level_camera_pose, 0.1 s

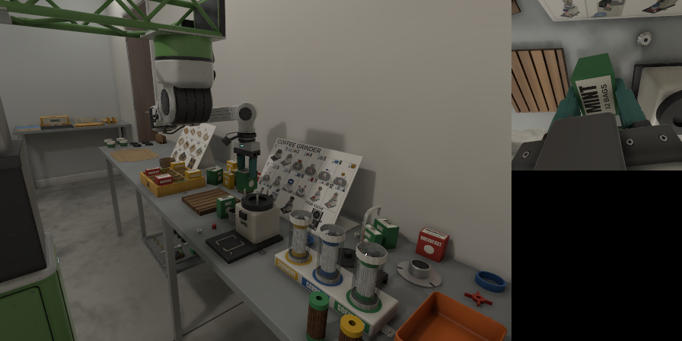R -31 315 982, 0 100 0, 72 0 -69, 49. Base. Camera 483, 0 30 95, 100 -1 0
R492579496500600500572500431049 B500500500

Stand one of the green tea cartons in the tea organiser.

R480576504500600500570500429046
